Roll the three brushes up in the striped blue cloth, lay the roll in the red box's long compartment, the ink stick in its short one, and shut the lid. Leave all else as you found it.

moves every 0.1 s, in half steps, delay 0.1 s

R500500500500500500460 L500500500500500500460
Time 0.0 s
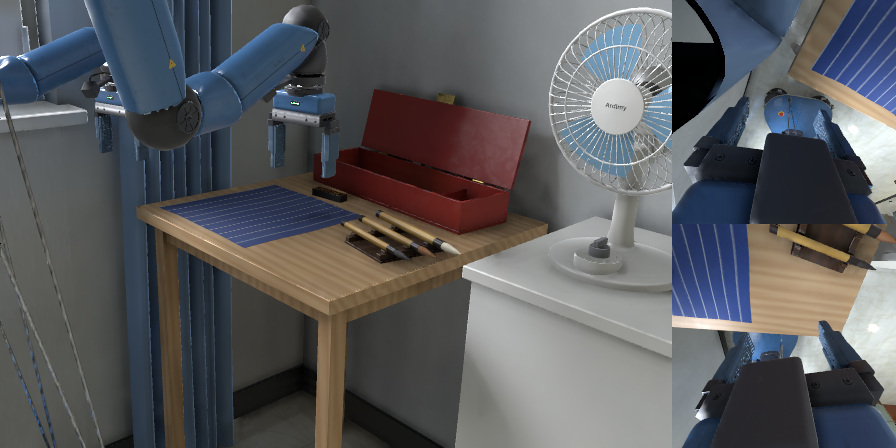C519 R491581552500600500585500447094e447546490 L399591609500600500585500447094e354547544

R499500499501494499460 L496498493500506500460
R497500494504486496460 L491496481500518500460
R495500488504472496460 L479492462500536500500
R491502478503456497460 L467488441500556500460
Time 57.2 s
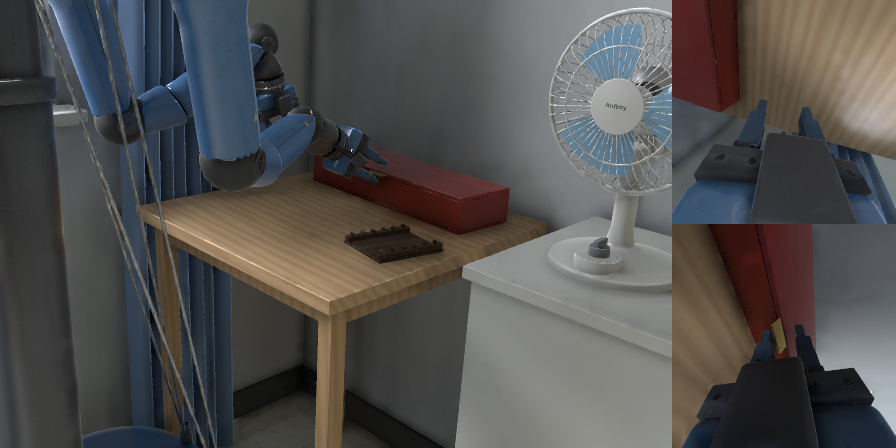C519 R528599628567550555539413532032e465569520 L477591638520597516425525439047e404568590

R465492447492500509500
R462484421483500520500
R465476402476502530500
R468470394470500536500
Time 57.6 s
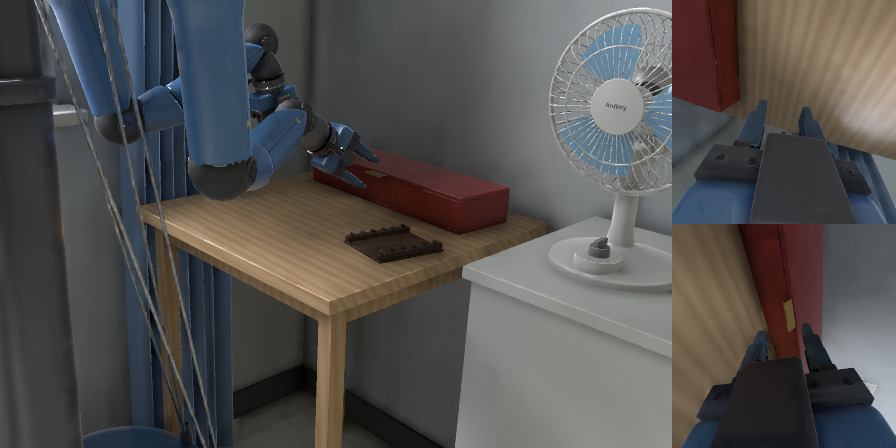C519 R521598617563558551545419537050e462570510 L477591638520597516425525439047e404568590

R474472403471500534500
R479478421477500528500
R489488455486500517500
hold
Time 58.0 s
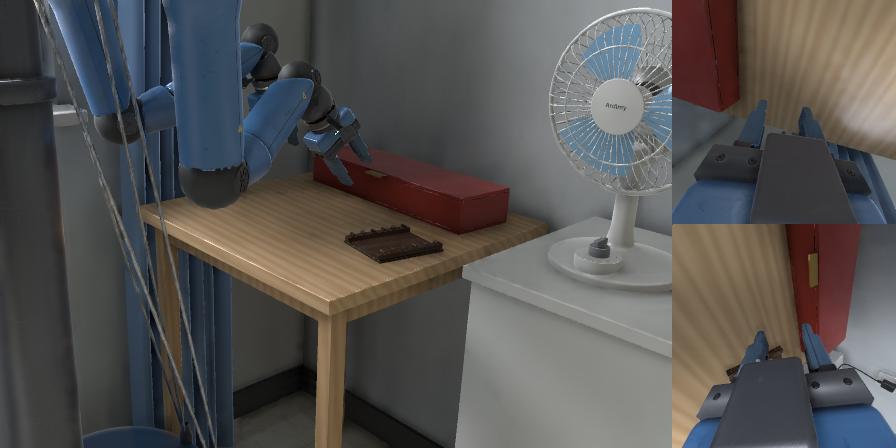C519 R515592597546580538562440551050e461571504 L477591638520597516425525439047e404568590

R500498500497500501500
hold
hold
hold
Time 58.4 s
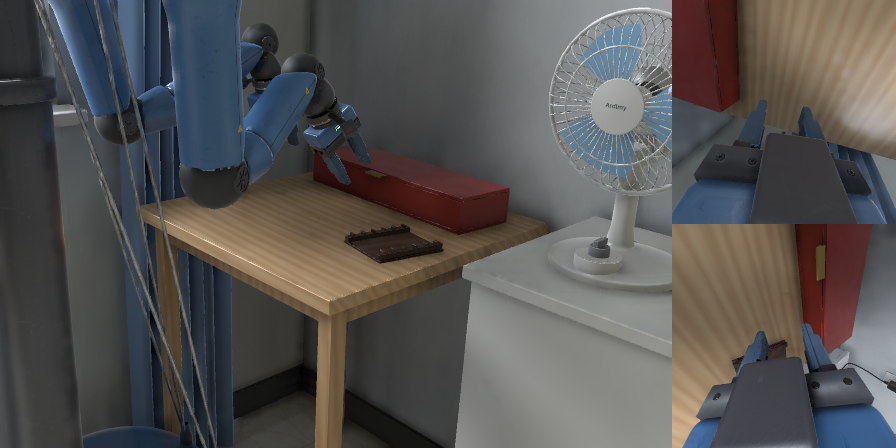C519 R515591595544582536564443552050e461571504 L477591638520597516425525439047e404568590

hold
hold
hold
hold
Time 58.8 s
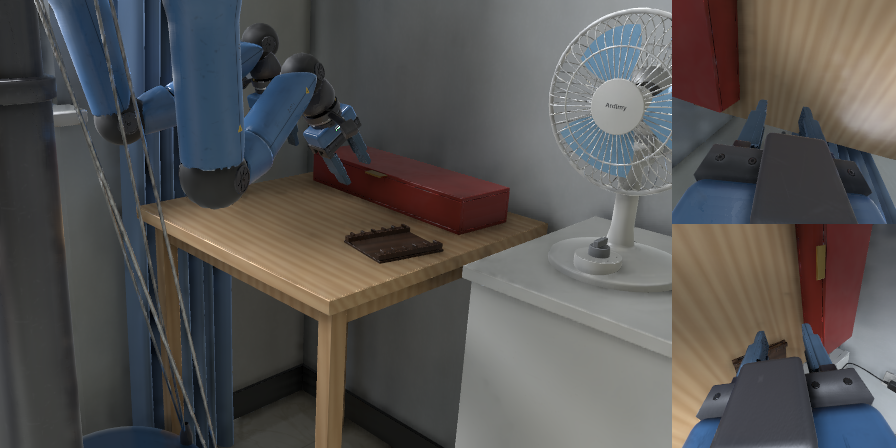C519 R515591595544582536564443552050e461571504 L477591638520597516425525439047e404568590

hold
hold
hold
hold
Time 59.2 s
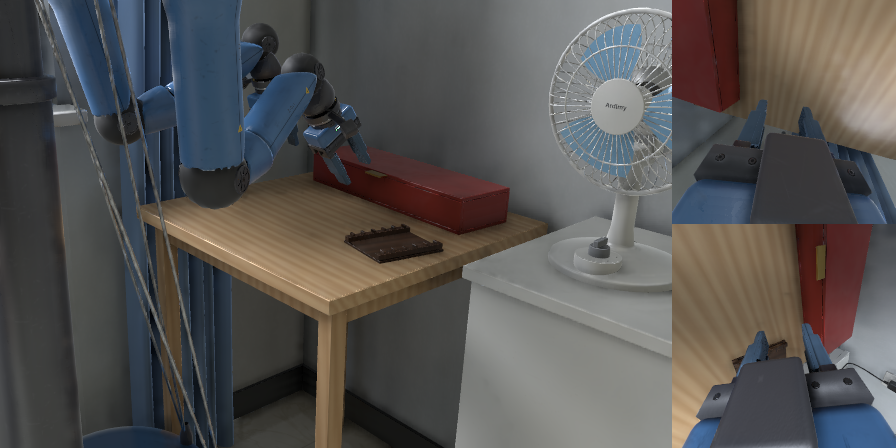C519 R515591595544582536564443552050e461571504 L477591638520597516425525439047e404568590

done
